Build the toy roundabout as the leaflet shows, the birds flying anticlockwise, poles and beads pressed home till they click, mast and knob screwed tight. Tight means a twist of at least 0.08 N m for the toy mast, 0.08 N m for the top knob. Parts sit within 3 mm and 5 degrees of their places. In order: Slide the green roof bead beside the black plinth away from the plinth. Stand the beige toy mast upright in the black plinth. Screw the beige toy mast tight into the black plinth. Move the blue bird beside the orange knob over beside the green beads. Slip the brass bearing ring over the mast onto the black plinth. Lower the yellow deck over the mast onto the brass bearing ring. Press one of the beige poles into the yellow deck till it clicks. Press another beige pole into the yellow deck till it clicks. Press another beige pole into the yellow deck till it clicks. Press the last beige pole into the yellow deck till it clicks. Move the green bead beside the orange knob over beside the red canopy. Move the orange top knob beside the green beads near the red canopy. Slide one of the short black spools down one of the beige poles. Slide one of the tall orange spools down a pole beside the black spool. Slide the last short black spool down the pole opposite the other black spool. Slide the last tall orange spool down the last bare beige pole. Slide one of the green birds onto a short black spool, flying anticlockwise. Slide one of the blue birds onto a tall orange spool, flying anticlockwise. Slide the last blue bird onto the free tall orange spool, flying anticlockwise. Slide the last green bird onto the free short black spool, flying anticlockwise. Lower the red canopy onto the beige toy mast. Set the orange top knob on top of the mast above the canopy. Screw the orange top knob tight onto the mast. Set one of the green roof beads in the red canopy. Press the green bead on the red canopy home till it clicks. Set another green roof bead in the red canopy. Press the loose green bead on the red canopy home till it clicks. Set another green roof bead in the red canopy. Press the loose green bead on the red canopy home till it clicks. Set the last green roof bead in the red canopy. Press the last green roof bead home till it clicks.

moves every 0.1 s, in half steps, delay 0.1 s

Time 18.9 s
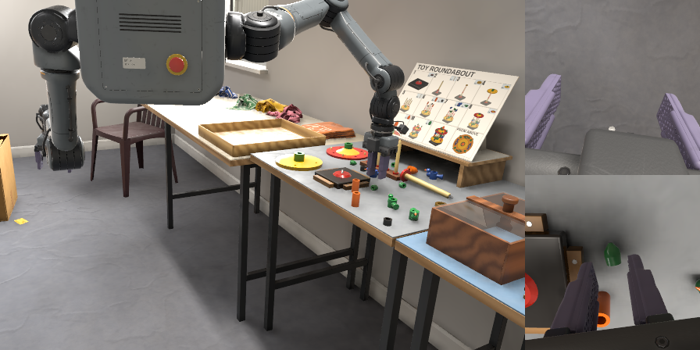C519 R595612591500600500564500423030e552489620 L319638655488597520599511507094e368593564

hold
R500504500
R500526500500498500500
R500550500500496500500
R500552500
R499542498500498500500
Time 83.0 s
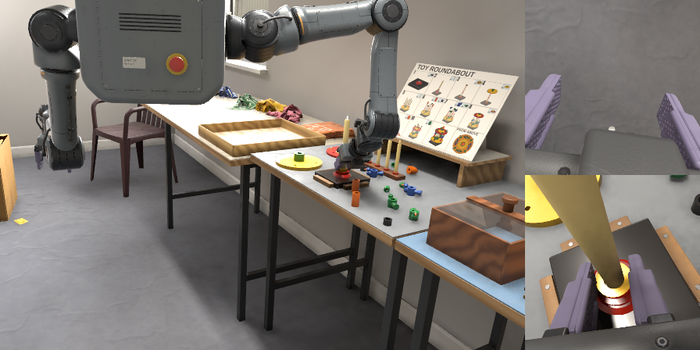C519 R572611613482564575597500523031e583494573 L319638655488597520599511507094e368593564

hold
R500500500500500500516
hold
hold
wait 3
R503496496
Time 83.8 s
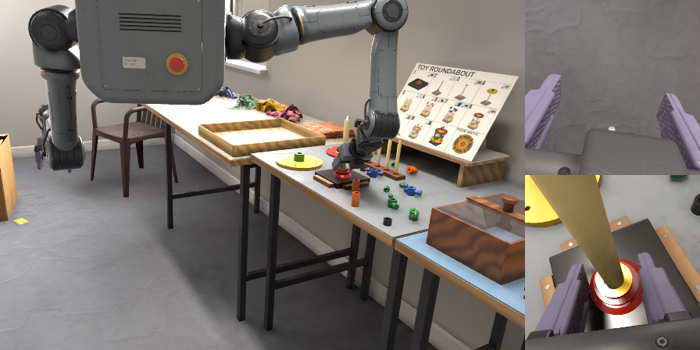C519 R572611613483564575597500523047e583494573 L319638655488597520599511507094e368593564

R506478477
R509460452
R502448440
R483444443500500500503
R445462473
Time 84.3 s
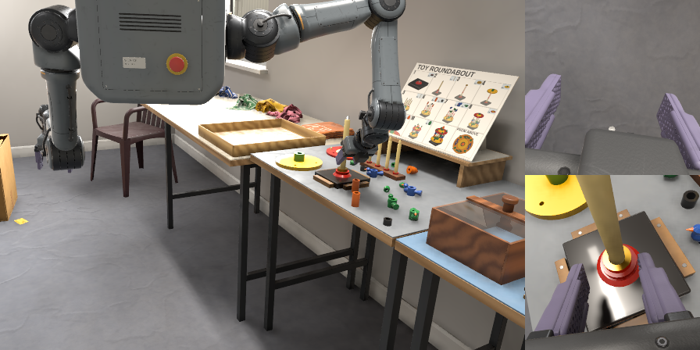C519 R572601601483565574597500522047e580488576 L319638654488597520599511507094e368593564

R411484507500500500506
R400496538
R408498556501500502508
R421498572
R432500584500498500503
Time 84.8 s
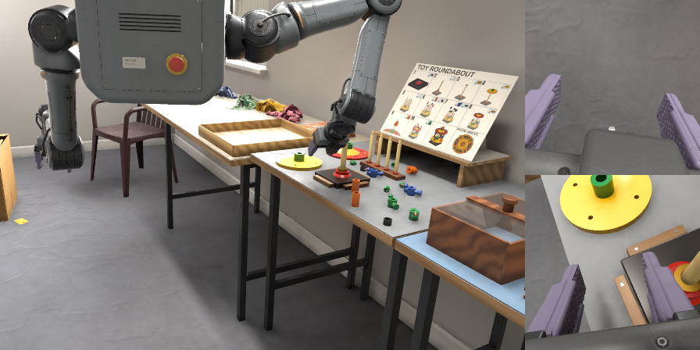C519 R548599612483564575598500522055e579485578 L319638655488597520599511507094e368593564

R444502594
R458506600500500500500
R475514602
R490520605500500500505e510524490
R505522599
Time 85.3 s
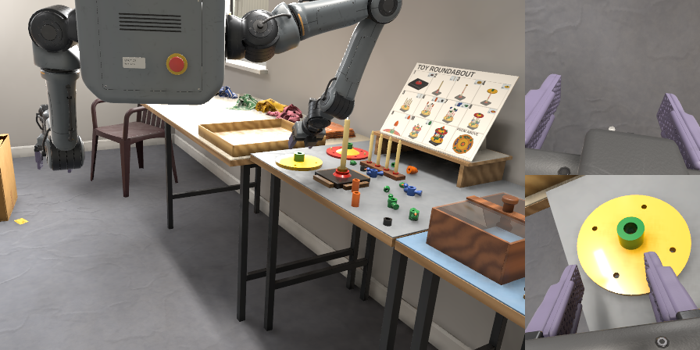C519 R538602639483564575597500523063e580488578 L319638655487597520599511507094e368593564

R515522587
R514520565
R510514544e512534480
R504508520
R501502506
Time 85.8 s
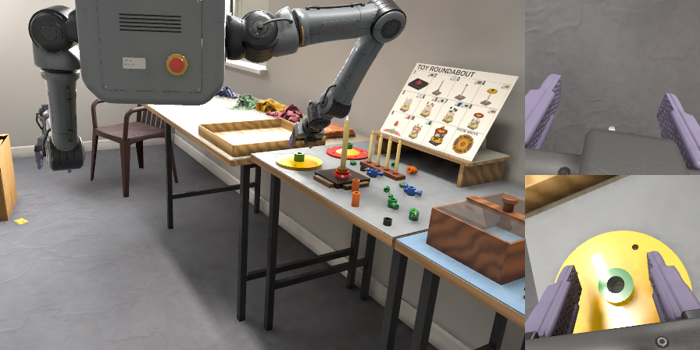C519 R541606655483564575597500522063e583497575 L319638655488597520599511507094e368593564

hold
hold
R499526498
R498550496
R498550496
R497536499
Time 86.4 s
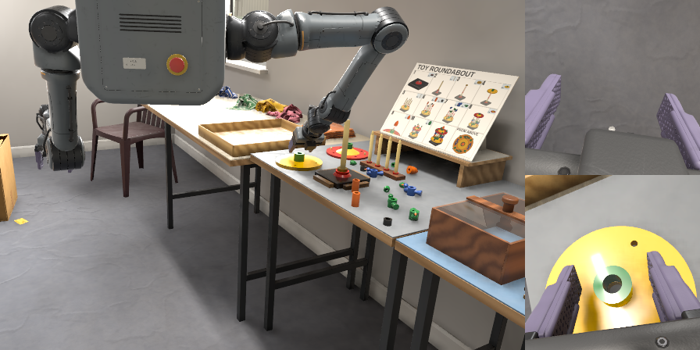C519 R541613655483564575597500522063e585510568 L319638655488597520599511507094e368593564

R500520500
hold
R500500500
R500500500500500500460
R500500500500500500460
R500500500500500500460
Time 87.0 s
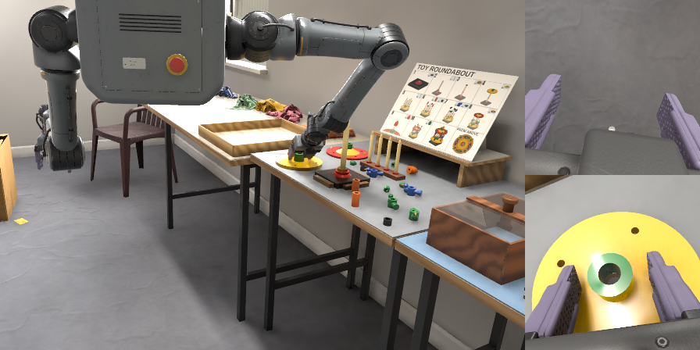C519 R541617655483564575597500523063e585514566 L319638655488597520599511507094e368593564

hold
R500500500500500500460
R500500500500500500463
R500496500
R502470499
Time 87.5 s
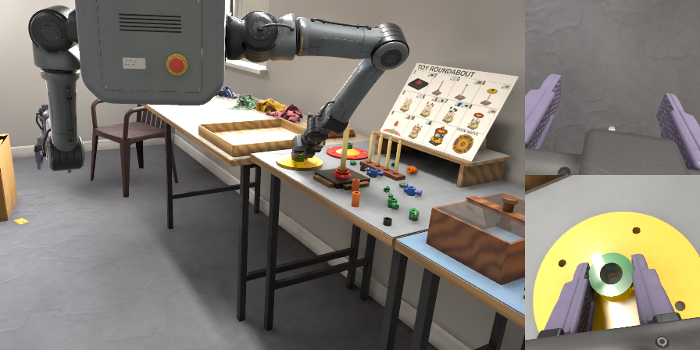C519 R541617655483564575597500523037e585514566 L319638655488597520599511507094e368593564

R503440496499496498500
R509418491496488497500e477370546
R513406486497484499500e460348549
R516400480496478497500e433340561
R515398474495474498500e410346564
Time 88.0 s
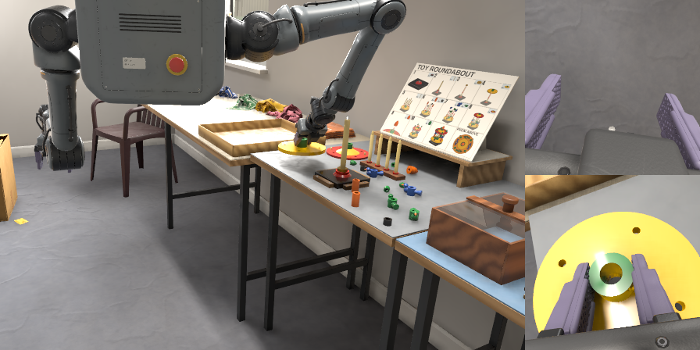C519 R543597652477566571595499531037e576478580 L319638655488597520599511507094e368593564

R517398473496472500500e399368556
R518398470497472499500e397394548
R521400466499470498500e404420540
R527406461500470500500e421448535
R540424447501468502500e461476516
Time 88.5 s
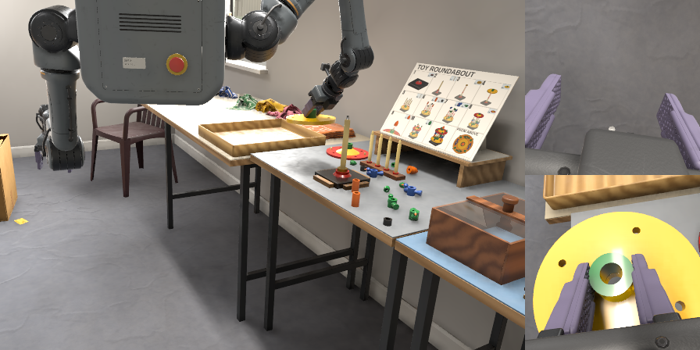C519 R548570644460569560583499555037e549451592 L319638655488597520599511507094e368593564

R550442432502466504500
R561470420502468504500
R566492415504472503500
R563500419505474504500e563534453
R557502429505476504500e559534446
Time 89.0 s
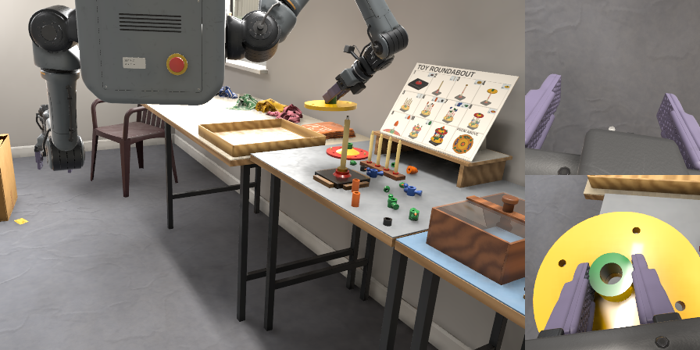C519 R563559624443567548564500577037e558454585 L319638655488597520599511507094e368593564

R545502444503482505500
R529500462502488504500
R515500481
hold
hold
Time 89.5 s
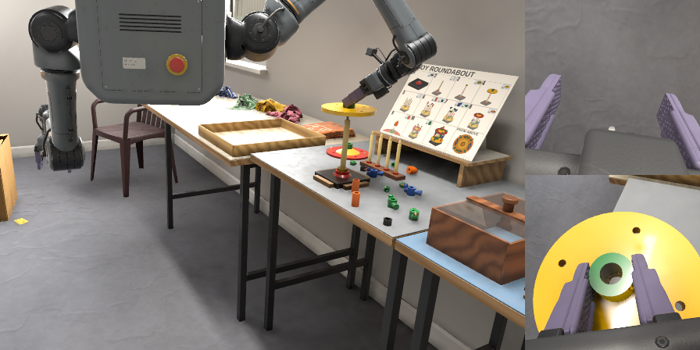C519 R572559613436564542554500584037e564459578 L319638655488597520599511507094e368593564

hold
R500514500
R500528500
R500532500
R500532500
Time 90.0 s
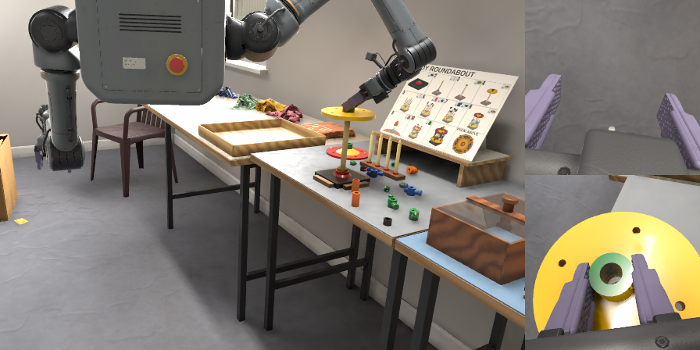C519 R572564613436564542554500584037e566462580 L319638655488597520599511507094e368593564

R500538500
R502550499
R502570499
R500584500
R500590500500500500500
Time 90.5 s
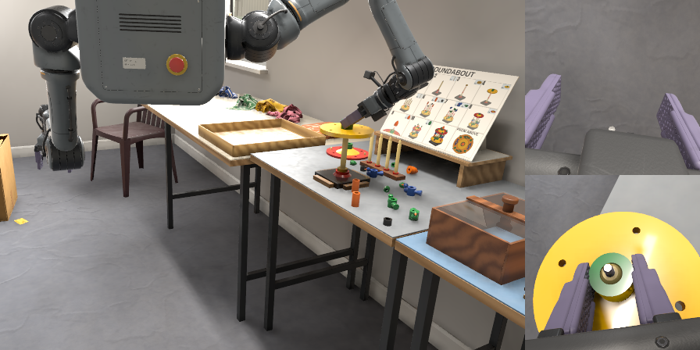C519 R572581613436564542554500584037e573473581 L319638655488597520599511507094e368593564

R500590500
R502586499e530564484
R502578499e525558480
R500560500
R500540500
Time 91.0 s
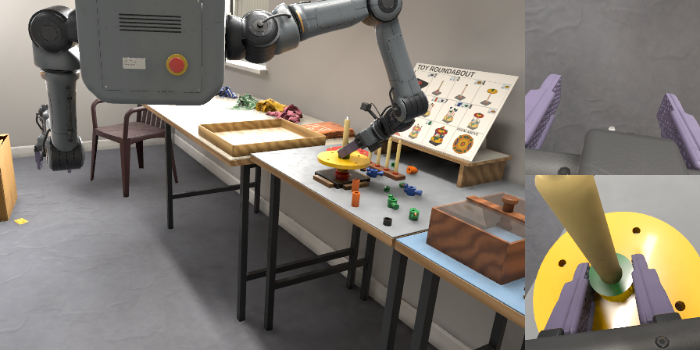C519 R572603612435564541554500584036e580490578 L319638654488597520599511507094e368593564

R501518502
hold
hold
hold
R500500500500500500514
hold
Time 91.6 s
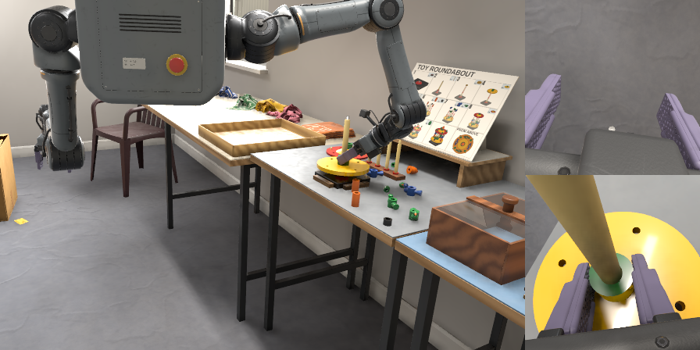C519 R572606613436564541554500584036e581492577 L319638655488597520599511507094e368593564

hold
hold
hold
hold
R504498498
R522480490499500498500
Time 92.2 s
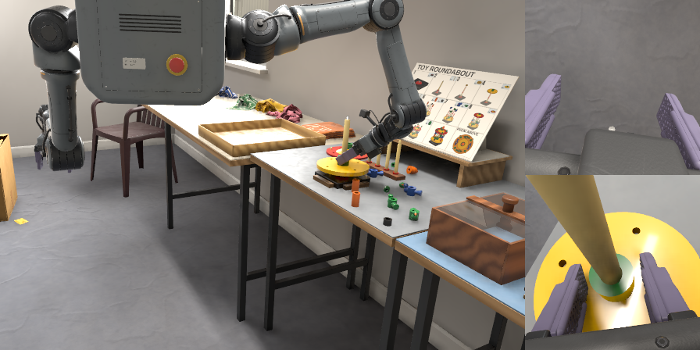C519 R572606613436564541554500584050e581492577 L319638655488597520599511507094e368593564

R541460483497500495500
R555448493492498486500
R559446509486498478496
R555452523480500472500
R550462530479500470494
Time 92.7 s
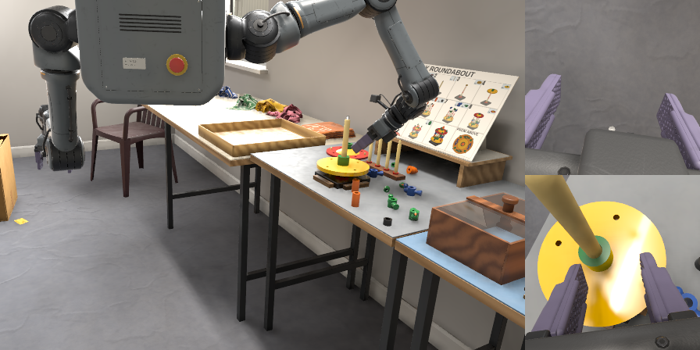C519 R586593613447578534554500584047e574479584 L319638655488597520599511507094e368593564

R547472534481500469500
R550480534481500469500
R553486535481500469500
R555488539481498469496
R556492541479498468500e459494551
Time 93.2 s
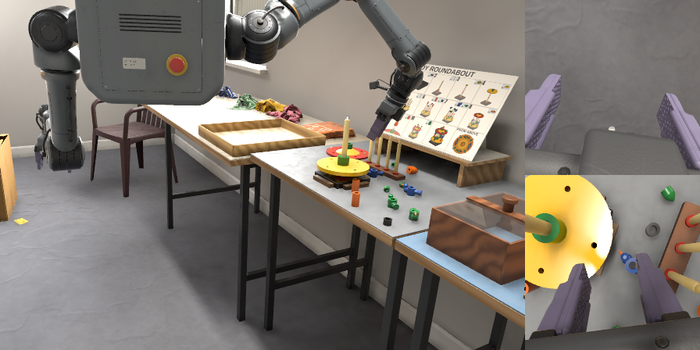C519 R600587623472594518553500585040e562470599 L319638655488597520599511507094e368593564

R557496540479500468500
R554498537482500471500
R549500533484500474497
R539500527487500480500
R526500518492500486500
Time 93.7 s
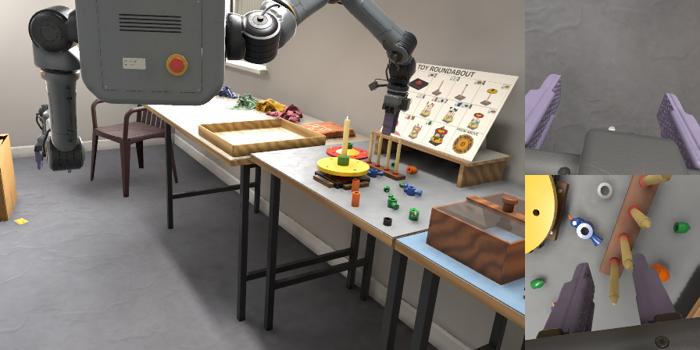C519 R613587632495600503553500585037e554473609 L319638655488597520599511507094e368593564

R514500509495500491500
hold
hold
hold
hold
R500528500
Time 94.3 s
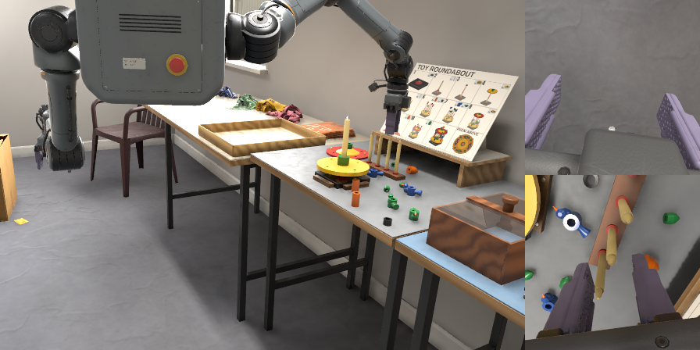C519 R615587633500600500553500585037e552474613 L319638655488597520599511507094e368593564

R500556500
R500568496
R501568497e522542502
R502560499
R500552500
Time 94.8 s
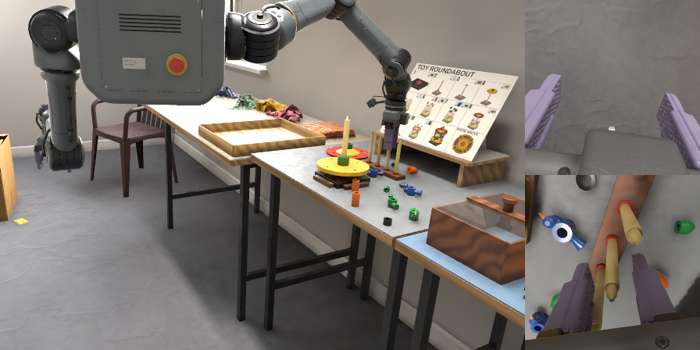C519 R616603633500600500553500585037e557485614 L319637655488597520599511507094e368593564

R498542501
R500534500
R501518502
R500506500
hold
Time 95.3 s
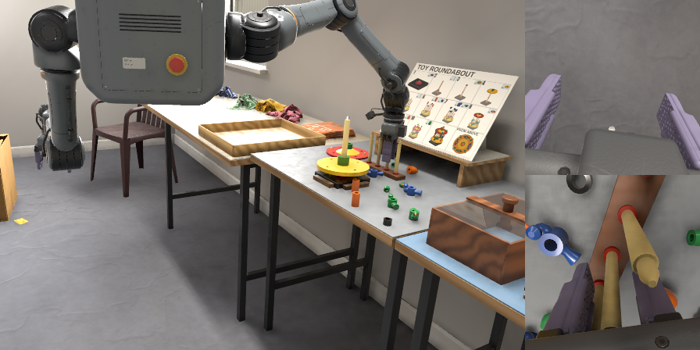C519 R615611633500600500553500585037e558491615 L319638655488597520599511507094e368593564

R500500500500500500462
hold
hold
hold
hold
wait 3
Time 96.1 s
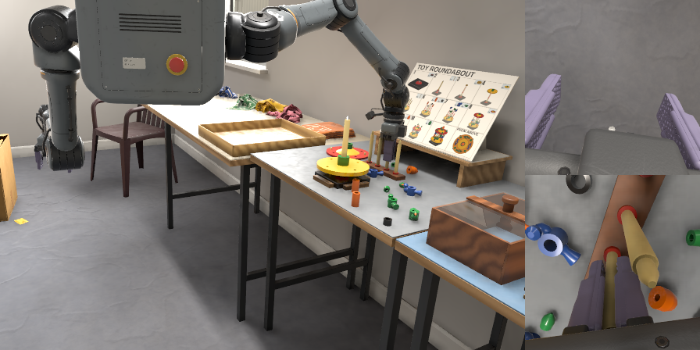C519 R615611633500600500553500585011e558491615 L319638655488597520599511507094e368593564

R500496500
R497474499
R491448496500498500500
R472440486500492500500
R450444475500486500500e456436510
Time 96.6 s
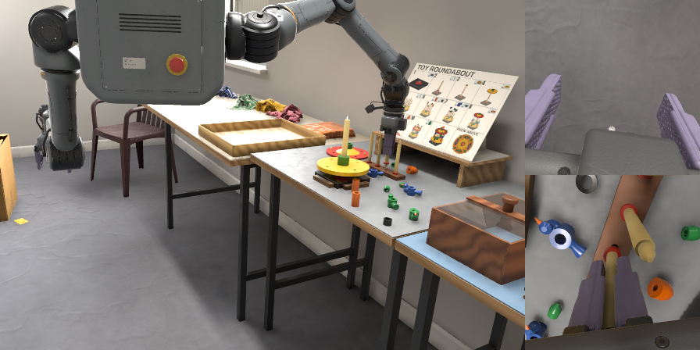C519 R613602632501600500551500586011e554483616 L319638655488597520599511507094e368593564

R427458466500482500500e444440514
R417472458498478501500e438450520
R417478458498478501500
R427480464499480503500
R445486473499486503500
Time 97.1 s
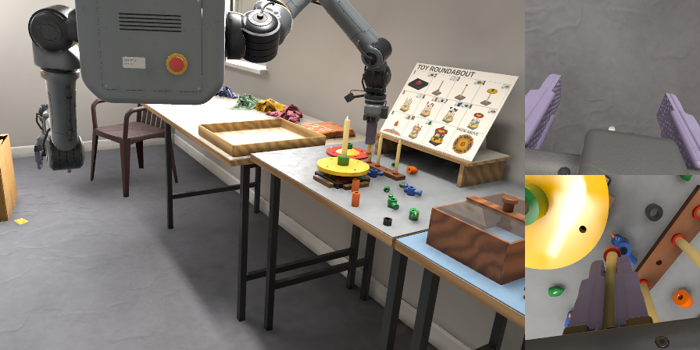C519 R592593622500600500533500594011e537470621 L319637655488597520599511507094e368593564

R463492481500490500500
R481496490
hold
hold
hold
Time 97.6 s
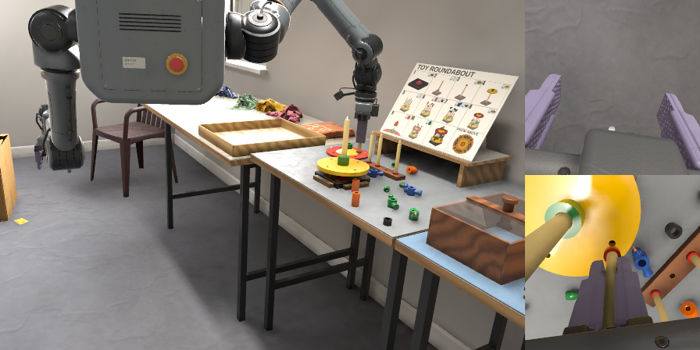C519 R587592619500600500529499596011e533468622 L319638655488597520599511507094e368593564

R500518500498500501500
R500536500
R503540501e520526503
R501534502
R500528500
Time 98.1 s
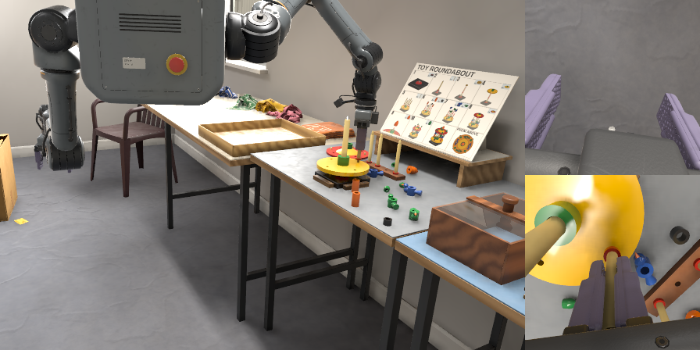C519 R587600619500600500529501596011e537473623 L319638655488597520599511507094e368593564

R500524500
R500516500
hold
R500500500
R500490500
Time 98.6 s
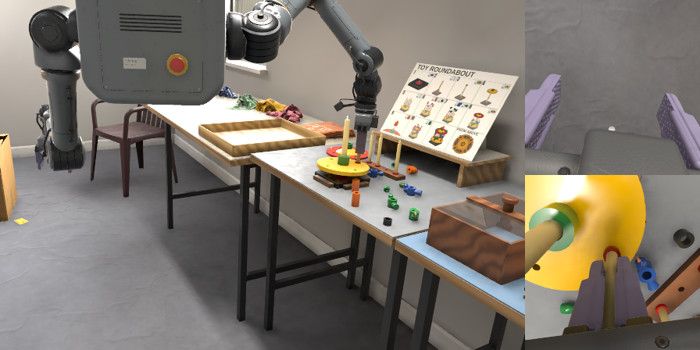C519 R587601619499600499529501596011e537474623 L319638655488597520599511507094e368593564

R500488500
hold
hold
hold
R500502500
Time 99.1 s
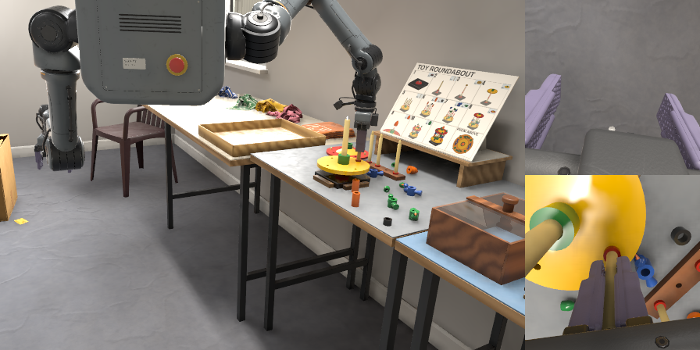C519 R587599619500600500529500596011e536473623 L319637655488597520599511507094e368593564

R500506500499500503514
hold
R500500500500500500500
hold
hold
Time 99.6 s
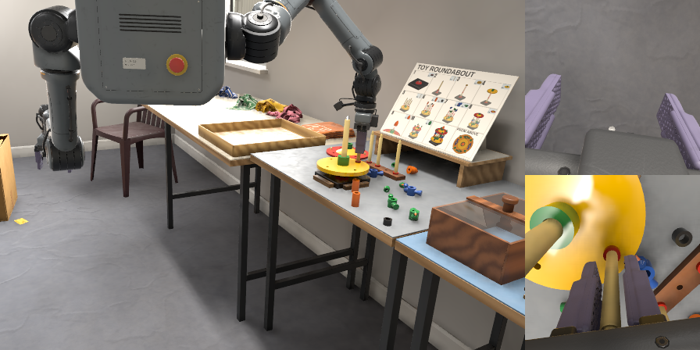C519 R587600619500600500529500596025e537474623 L319637655488597520599511507094e368593564

hold
R504498498
R521482493
R544466493500500500503
R558458507e526484477
R563458530500500500507
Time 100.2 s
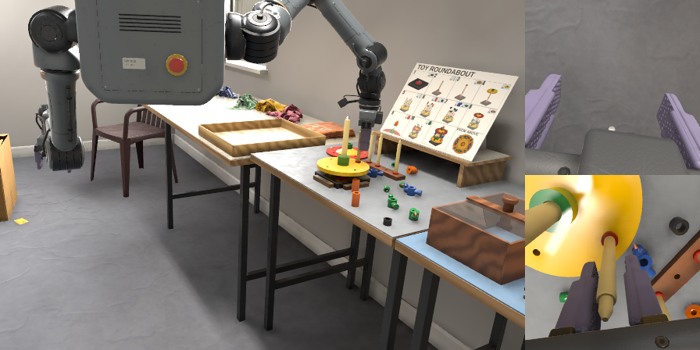C519 R593595618500600500529500596025e540472620 L319638655488597520599511507094e368593564

R556466558
R547478579500500500504
R537486582
R532488573502500499500
R526490557
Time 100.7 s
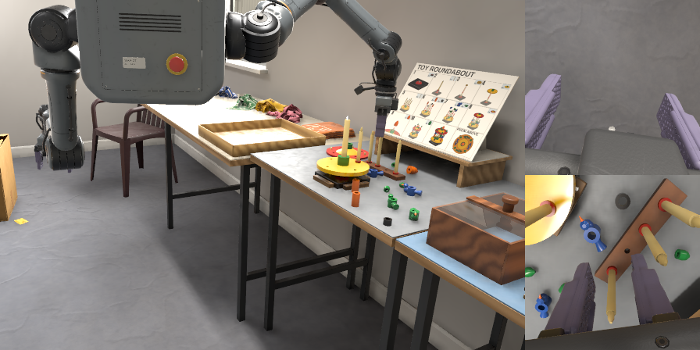C519 R607588636500600500529501596036e546475618 L319638655488597520599511507094e368593564

R518494538e516508492
R510496519
R503498505500500500503
R500500500
hold
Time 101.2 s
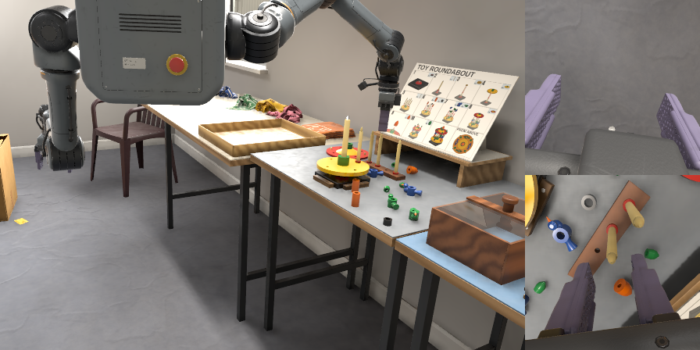C519 R610587643500600500529500596036e548476617 L319638655488597520599511507094e368593564

hold
R500500500500500500503
hold
hold
R500528500
R500556500
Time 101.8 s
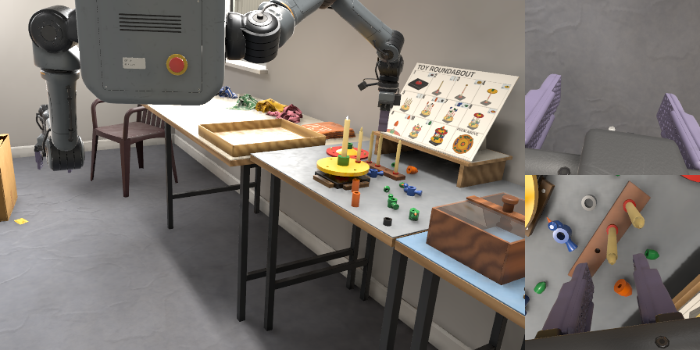C519 R610587643500600500529500596039e548476617 L319638655488597520599511507094e368593564

R500568500
R500568500
R500562500
R500552500
R500542500
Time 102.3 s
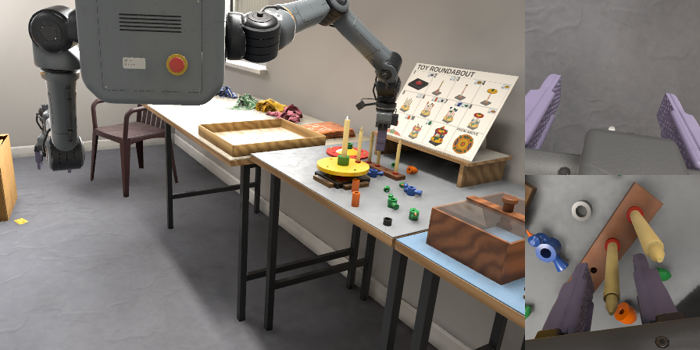C519 R610606643500600500529500596039e552490620 L319638655488597520599511507094e368593564

R500534500e508518498
R500518500
hold
R501500502
R501500502502500499461
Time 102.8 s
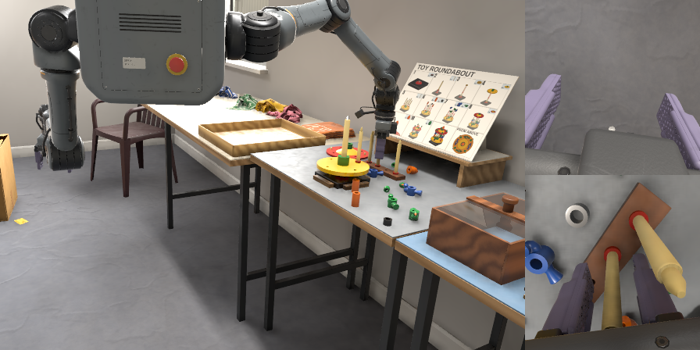C519 R610611643500600500529500596039e554493620 L319638655488597520599511507094e368593564

R500500500
hold
hold
hold
hold
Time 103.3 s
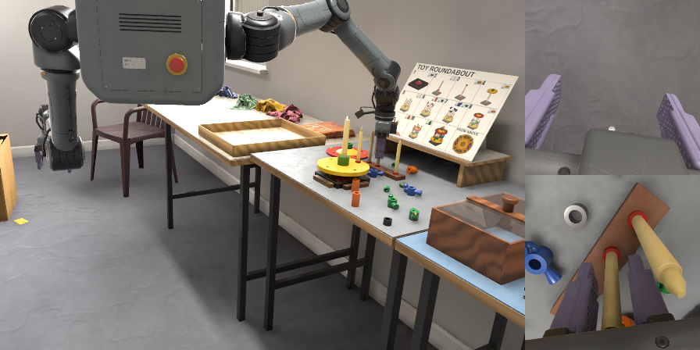C519 R610611643500600501529499596024e554493620 L319638655488597520599511507094e368593564

hold
hold
R499486498
R497458499
R486436496
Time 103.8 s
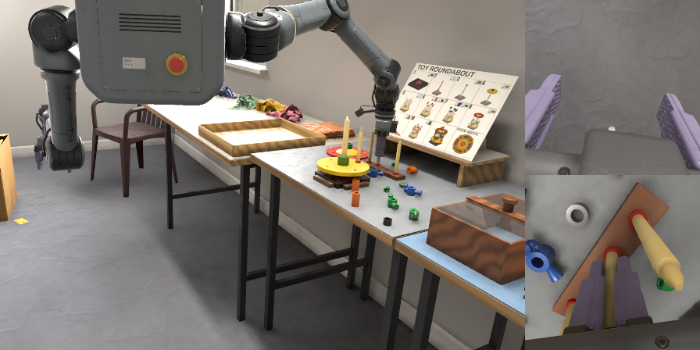C519 R610607643500600501529499596011e552489620 L319638654488597520599511507094e368593564

R471426488
R451428481498500501500
R434436474e438424503
R419446468e431428503
R411458466e425438504
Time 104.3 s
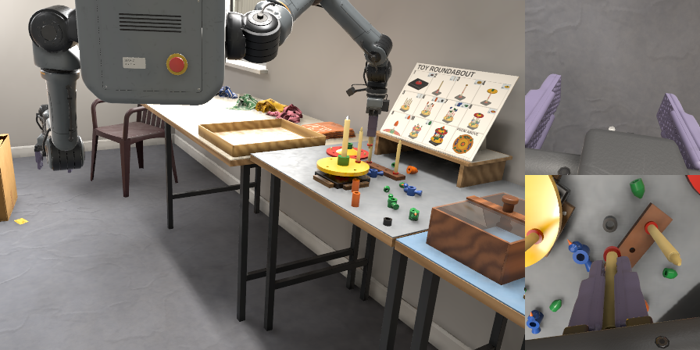C519 R595588637500600501529499596011e537470621 L319637655488597520599511507094e368593564

R406474464e425452504
R404488461e427462503
R407504461e437476504
R417520467e450490509
R439530476e470504512
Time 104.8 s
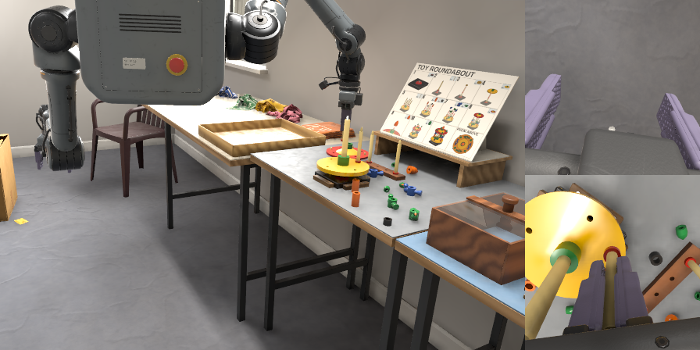C519 R571587627500600500529500596011e519461622 L319638655488597520599511507094e368593564

R467534488e491514514
R488528495
hold
hold
hold
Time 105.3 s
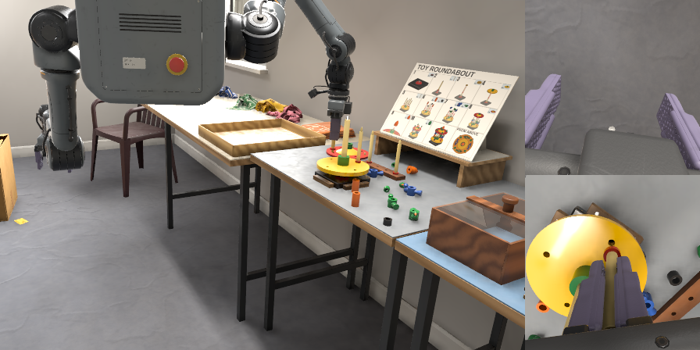C519 R566592625500600500529500596011e518463624 L319638655488597520599511507094e368593564

hold
R498518501
R498536501
R497540499
R497534499
R500528500
